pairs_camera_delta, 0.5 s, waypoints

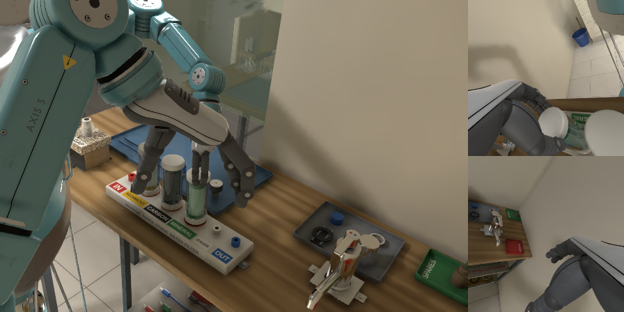R -51 37 502, -10 84 53, 99 7 7, 96, tips 15 -12 123, 21 106 124, 4 106 125. L -84 41 1034, -10 84 53, -11 -54 83, 50, tips 15 -14 124, 24 -79 126, 6 -79 126. Base. Camera 771, 10 -84 -53

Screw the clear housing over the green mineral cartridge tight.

R: position x=+0 y=+0 z=+0 | L: position x=+0 y=+0 z=+0 rotation rx=-6.2 ry=+53.9 rz=+33.9 grip=-16 thumb thumb_x=+3 thumb_y=-36 thumb_z=-9 index index_x=-2 index_y=+20 index_z=-4 middle middle_x=+1 middle_y=+20 middle_z=-6 | base forward=+0 left=+0 turn_left=+0.1
